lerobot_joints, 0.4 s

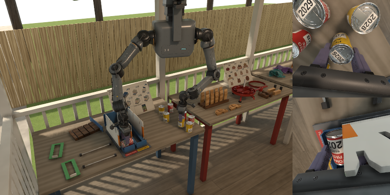R joints 41 46 -73 55 -54 -14 -25, 443 -446 889, 0 0 -100, -92 -40 0, 62. L joints 4 18 -57 92 -48 -71 -16, 230 29 893, 1 -4 -100, 86 -51 3, 53. Torso joints 690. Base. Camera 1746 -396 1872, -89 8 -44, 11 99 -4
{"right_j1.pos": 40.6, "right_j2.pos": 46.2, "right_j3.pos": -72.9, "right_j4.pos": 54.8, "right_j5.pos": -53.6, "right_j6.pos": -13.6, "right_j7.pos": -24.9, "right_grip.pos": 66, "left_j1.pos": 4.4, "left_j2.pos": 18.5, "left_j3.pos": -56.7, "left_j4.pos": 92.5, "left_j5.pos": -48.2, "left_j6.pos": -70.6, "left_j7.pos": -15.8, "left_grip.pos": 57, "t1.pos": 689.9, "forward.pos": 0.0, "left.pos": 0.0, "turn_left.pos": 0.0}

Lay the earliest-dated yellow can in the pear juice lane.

{"right_j1.pos": 43.4, "right_j2.pos": 57.3, "right_j3.pos": -67.8, "right_j4.pos": 75.0, "right_j5.pos": -65.2, "right_j6.pos": -16.3, "right_j7.pos": -14.3, "right_grip.pos": 79, "left_j1.pos": 6.1, "left_j2.pos": 18.2, "left_j3.pos": -59.3, "left_j4.pos": 100.0, "left_j5.pos": -43.8, "left_j6.pos": -68.0, "left_j7.pos": -15.4, "left_grip.pos": 45, "t1.pos": 690.0, "forward.pos": 0.0, "left.pos": -0.1, "turn_left.pos": 0.0}
